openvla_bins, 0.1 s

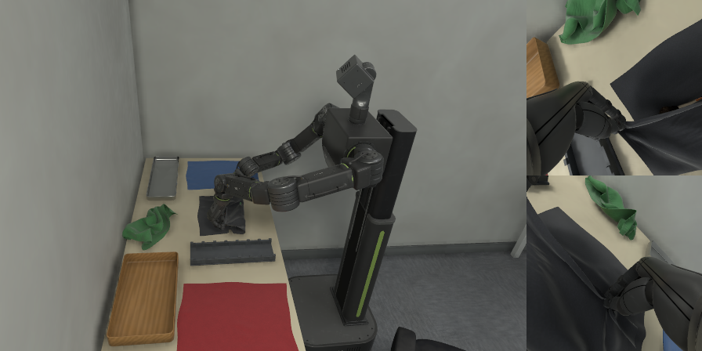R -168 121 1761, -7 85 52, -99 2 -15, 0, tips 12 35 105, 17 43 106, 2 39 106, -11 38 102, -23 40 92. L -167 192 1591, 35 72 60, 89 -46 3, 0, tips 13 -37 104, 19 -42 106, 3 -36 104, -10 -38 102, -23 -40 92. Base. Camera 1069, 7 -85 -52

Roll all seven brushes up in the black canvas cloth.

127 127 127 129 130 124 0 128 128 128 128 128 128 128 128 128 128 128 128 128 128 128 127 128 128 128 129 128 0 128 128 128 128 128 128 128 128 128 128 128 128 128 128 128 128 128 128
